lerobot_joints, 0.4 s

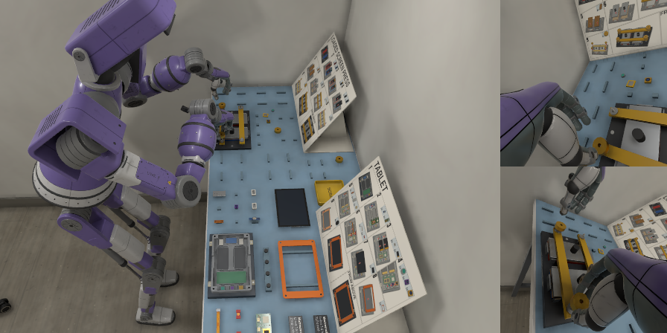R joints 58 -3 -70 99 21 -78 24, 350 217 74, 0 0 -100, 56 83 0, 21, tips 14 29 124, 23 65 125, 7 64 125, -10 43 56. L joints 7 30 22 134 12 -100 42, 347 408 112, -1 0 -100, -70 -72 1, 33, tips 15 -23 124, 24 -71 125, 6 -71 125, -10 -40 66. Torso joints 476. Base. Camera 429 -907 1112, 2 68 -74, 100 -2 0
{"right_j1.pos": 57.6, "right_j2.pos": -3.1, "right_j3.pos": -70.0, "right_j4.pos": 99.3, "right_j5.pos": 21.1, "right_j6.pos": -78.1, "right_j7.pos": 24.3, "right_grip.pos": 22, "right_thumb_x.pos": 14.5, "right_thumb_y.pos": 29.1, "right_thumb_z.pos": 124.5, "right_index_x.pos": 23.4, "right_index_y.pos": 65.5, "right_index_z.pos": 125.2, "right_middle_x.pos": 6.7, "right_middle_y.pos": 64.4, "right_middle_z.pos": 125.0, "right_ring_x.pos": -10.3, "right_ring_y.pos": 43.1, "right_ring_z.pos": 56.0, "left_j1.pos": 7.4, "left_j2.pos": 30.4, "left_j3.pos": 22.4, "left_j4.pos": 134.2, "left_j5.pos": 11.8, "left_j6.pos": -100.1, "left_j7.pos": 42.2, "left_grip.pos": 35, "left_thumb_x.pos": 14.9, "left_thumb_y.pos": -22.6, "left_thumb_z.pos": 124.3, "left_index_x.pos": 23.9, "left_index_y.pos": -70.9, "left_index_z.pos": 125.1, "left_middle_x.pos": 6.3, "left_middle_y.pos": -71.1, "left_middle_z.pos": 124.9, "left_ring_x.pos": -10.3, "left_ring_y.pos": -40.4, "left_ring_z.pos": 66.1, "t1.pos": 476.2, "forward.pos": 0.0, "left.pos": 0.0, "turn_left.pos": 0.0}

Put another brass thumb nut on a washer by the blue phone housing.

{"right_j1.pos": 60.5, "right_j2.pos": -1.7, "right_j3.pos": -73.7, "right_j4.pos": 98.3, "right_j5.pos": 22.8, "right_j6.pos": -75.2, "right_j7.pos": 27.8, "right_grip.pos": 6, "right_thumb_x.pos": 15.4, "right_thumb_y.pos": 39.5, "right_thumb_z.pos": 122.1, "right_index_x.pos": 22.4, "right_index_y.pos": 59.0, "right_index_z.pos": 123.4, "right_middle_x.pos": 6.6, "right_middle_y.pos": 60.1, "right_middle_z.pos": 123.6, "right_ring_x.pos": -10.3, "right_ring_y.pos": 42.9, "right_ring_z.pos": 56.1, "left_j1.pos": 7.5, "left_j2.pos": 30.4, "left_j3.pos": 22.4, "left_j4.pos": 134.2, "left_j5.pos": 11.8, "left_j6.pos": -100.2, "left_j7.pos": 42.2, "left_grip.pos": 35, "left_thumb_x.pos": 15.0, "left_thumb_y.pos": -22.4, "left_thumb_z.pos": 124.3, "left_index_x.pos": 23.8, "left_index_y.pos": -71.0, "left_index_z.pos": 125.1, "left_middle_x.pos": 6.3, "left_middle_y.pos": -71.2, "left_middle_z.pos": 124.9, "left_ring_x.pos": -9.9, "left_ring_y.pos": -40.2, "left_ring_z.pos": 65.7, "t1.pos": 476.1, "forward.pos": 0.0, "left.pos": 0.0, "turn_left.pos": 0.0}
